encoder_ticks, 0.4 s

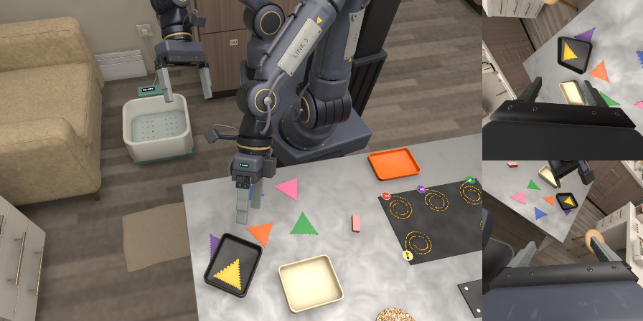R joints 1 25 46 103 3 35 92, 390 119 204, 9 77 -63, 81 31 50, 110. L joints -94 29 -119 124 -36 33 142, 356 420 149, 30 60 -74, -54 -53 -65, 82. Torso joints 428. Camera 481 707 785, -20 -53 -83, -94 35 0
2059,2334,2574,3221,2083,2445,3097,110,981,2376,696,3459,1635,2420,3659,82,428

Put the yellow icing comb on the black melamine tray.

2059,2334,2573,3221,2082,2444,3098,110,902,2393,631,3443,1673,2472,3609,110,428
